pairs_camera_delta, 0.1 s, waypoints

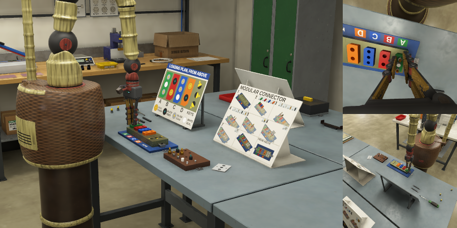R -191 34 2383, -1 97 26, -72 -19 67, 17. Base. Camera 725, 0 -97 -26

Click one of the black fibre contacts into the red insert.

position x=+0 y=-9 z=-3 rotation rx=-0.1 ry=-0.5 rz=-0.1 | base forward=+0 left=+0 turn_left=+0.0
